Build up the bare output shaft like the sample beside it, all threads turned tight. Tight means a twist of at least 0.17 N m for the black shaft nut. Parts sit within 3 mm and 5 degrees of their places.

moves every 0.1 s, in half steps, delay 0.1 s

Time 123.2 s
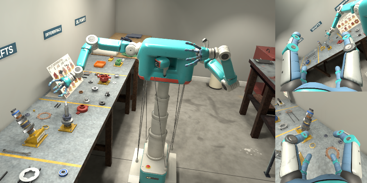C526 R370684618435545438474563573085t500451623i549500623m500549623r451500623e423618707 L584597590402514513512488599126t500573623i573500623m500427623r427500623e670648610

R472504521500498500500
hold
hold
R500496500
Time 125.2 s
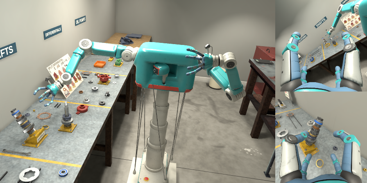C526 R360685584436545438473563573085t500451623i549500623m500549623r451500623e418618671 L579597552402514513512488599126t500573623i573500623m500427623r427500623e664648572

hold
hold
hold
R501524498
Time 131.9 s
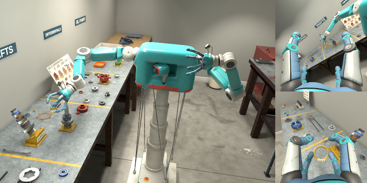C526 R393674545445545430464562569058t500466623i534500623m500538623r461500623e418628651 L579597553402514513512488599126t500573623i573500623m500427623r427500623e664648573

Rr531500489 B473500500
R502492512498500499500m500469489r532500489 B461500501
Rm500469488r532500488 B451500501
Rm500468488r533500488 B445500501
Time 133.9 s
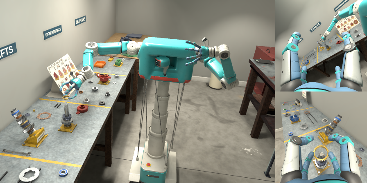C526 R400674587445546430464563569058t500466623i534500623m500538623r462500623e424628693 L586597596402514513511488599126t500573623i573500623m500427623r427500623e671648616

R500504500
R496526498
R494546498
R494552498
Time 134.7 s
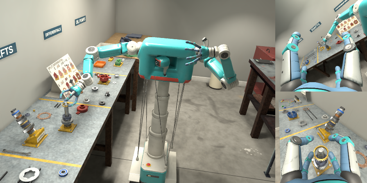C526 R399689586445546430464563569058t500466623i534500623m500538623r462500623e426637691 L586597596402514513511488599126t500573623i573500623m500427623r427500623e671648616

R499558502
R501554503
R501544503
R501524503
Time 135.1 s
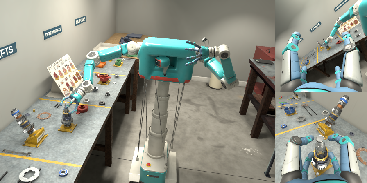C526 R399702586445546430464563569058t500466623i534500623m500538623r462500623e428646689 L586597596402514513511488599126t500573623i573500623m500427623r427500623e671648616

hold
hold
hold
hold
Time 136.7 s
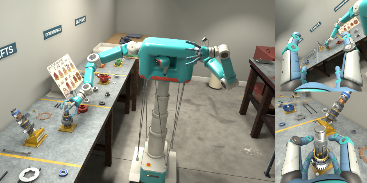C526 R398706585445545430464563569058t500466623i534500623m500538623r462500623e430649688 L586597596402514513511488599126t500573623i573500623m500427623r427500623e671648616

hold
hold
hold
R501504503
R504500506
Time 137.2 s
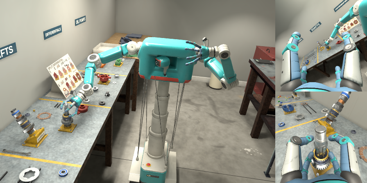C526 R399706585445545430464563569058t500466623i534500623m500538623r462500623e430650687 L586597596402514513511488599126t500573623i573500623m500427623r427500623e671648616

hold
hold
hold
R500496504
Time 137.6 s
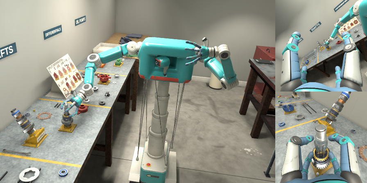C526 R399706586445545430464563569058t500466623i534500623m500538623r462500623e430650688 L586597596402514513511488599126t500573623i573500623m500427623r427500623e671648616

R500492504
hold
hold
R500498500
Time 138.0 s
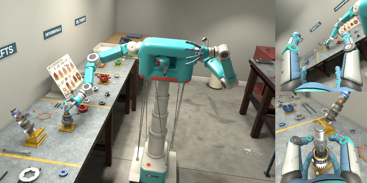C526 R399706586445546430464563569058t500466623i534500623m500538623r462500623e429649688 L586597596402514513511488599126t500573623i573500623m500427623r427500623e671648616

R500502500
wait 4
R501500503
hold
hold
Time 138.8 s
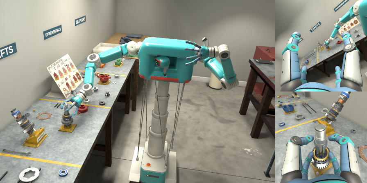C526 R399706586445545430464563569058t500466623i534500623m500538623r462500623e430649688 L586597596402514513511488599126t500573623i573500623m500427623r427500623e671648616

Rt500490500i510500500m500470488r531500488
Rt500485500i515500500m500476491r525500491
Rm500478492r523500492
R501498503m500480493r521500493
Rm500481494r519500494
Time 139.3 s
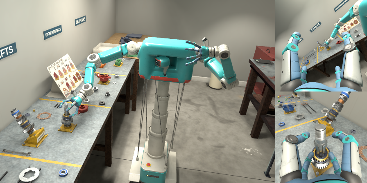C526 R399706586445545430464563569073t500453623i547500623m500538623r462500623e430649688 L586597596402514513511488599126t500573623i573500623m500427623r427500623e671648616

Rm500483495r517500495
Rm500485496r515500495
Rm500487497r513500496
Rm500488497r511500497
Rm500490498r510500498
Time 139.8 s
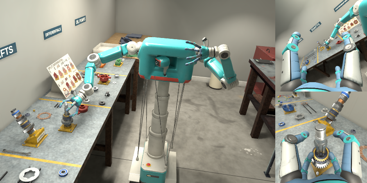C526 R399706586445545430464563569074t500451623i549500623m500539622r461500622e430649688 L586597596402514513511488599126t500573623i573500623m500427623r427500623e671648616

Rm500492499r508500499
Rm500494499r506500499
Rm500496499r504500500
Rm500498500r502500500
Rm500499500r501500500
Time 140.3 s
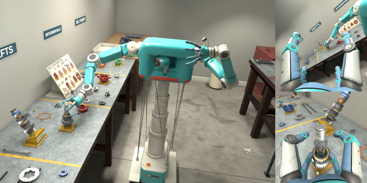C526 R399706586445545430464563569075t500451623i549500623m500539623r460500622e430649688 L586597596402514513511488599126t500573623i573500623m500427623r427500623e671648616

Rm500501500r499500500
Rm500503500r498500501
Rm500504500r496500501
Rm500506500r495500501
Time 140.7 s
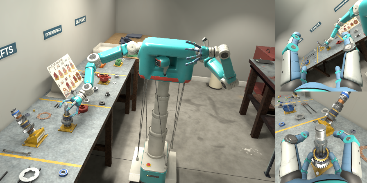C526 R399706586445545430464563569076t500451623i549500623m500541623r459500623e430649688 L586597596402514513511488599126t500573623i573500623m500427623r427500623e671648616

Rm500507501r493500501
Rm500508501r492500500
Rm500508501r491500500
Rm500508500r490500500
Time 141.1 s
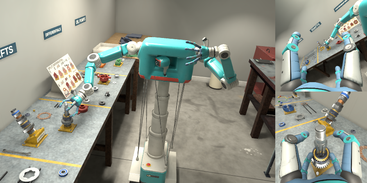C526 R399706586445545430464563569079t500451623i549500623m500544623r457500623e429649688 L586597596402514513511488599126t500573623i573500623m500427623r427500623e671648616

Rm500502500r489500500
Rr488500500
R499500502m500499500r488500500
R499498502r487500499
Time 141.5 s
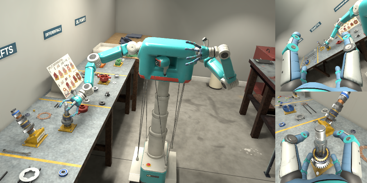C526 R399706586445545430464563569086t500451623i549500623m500550623r456500623e429649688 L586597596402514513511488599126t500573623i573500623m500427623r427500623e671648616

Rr487500499
R502500501r487500499
hold
Rr488500499
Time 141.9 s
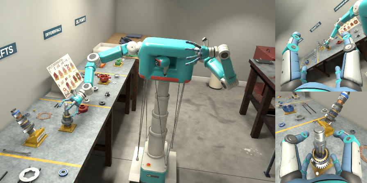C526 R399705586445545430465563569085t500451623i549500623m500550623r453500623e429649689 L586597596402514513511488599126t500573623i573500623m500427623r427500623e671648616

Rr502500500
Rr507500501
Rr508500501
hold
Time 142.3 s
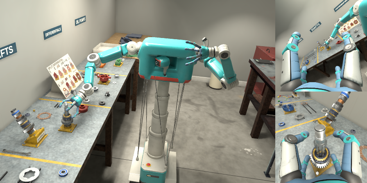C526 R399706586445546430464563569085t500451623i549500623m500550623r444500623e429649688 L586597596402514513511488599126t500573623i573500623m500427623r427500623e671648616

R500494500r503500500
hold
hold
hold
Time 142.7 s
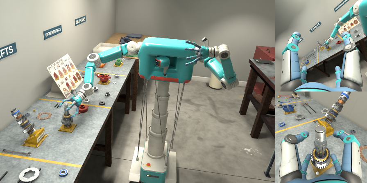C526 R399705586445545430464563569085t500451623i549500623m500550623r450500623e429649688 L586597596402514513511488599126t500573623i573500623m500427623r427500623e671648616

R520484525t500504500i495500500m500495500r505500500
R539474548
R540472560500504496500t500504500r505500500
R535476557499512491500t500503500i495500500m500495500r505500500
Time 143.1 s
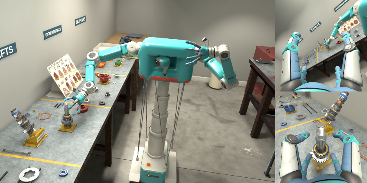C526 R403703591445546430464563569080t500454623i546500623m500547623r453500623e427646693 L586597596402514513511488599126t500573623i573500623m500427623r427500623e671648616

R526484547499520487500t500514498i480500496m500480496r520500496
R516492535501526481500t500505500i493500499m500493499r507500499
R511494531502528479500t500499500i503500500m500502500r498500500
R511496532500528478500
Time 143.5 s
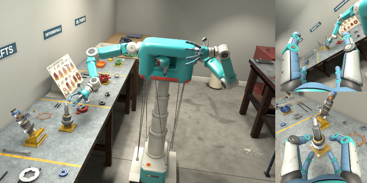C526 R409700602441551438481566573057t500463622i533500622m500534622r466500621e426641698 L586597596402514513511488599126t500573623i573500623m500427623r427500623e671648616

R511496532500528478500
R511496532500528478500e500500506
R509496532500528478500
R508498533502528479500
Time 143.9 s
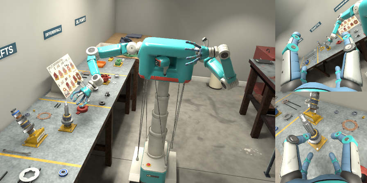C526 R411700609438561452508566574072t500457623i542500623m500542623r458500623e425639699 L586597596402514513511488599126t500573623i573500623m500427623r427500623e671648616

R509496532502528479500
R511494532500528478500
R508496533500528478500
R509496532502528479500
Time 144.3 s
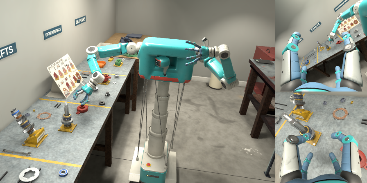C526 R413700616440572466534562570072t500457623i543500623m500543623r458500623e425638700 L586597596402514513511488599126t500573623i573500623m500427623r427500623e671648616

R509496532502528479500
R509496532500528478500
R508496533500528478500
R508496533502528479500
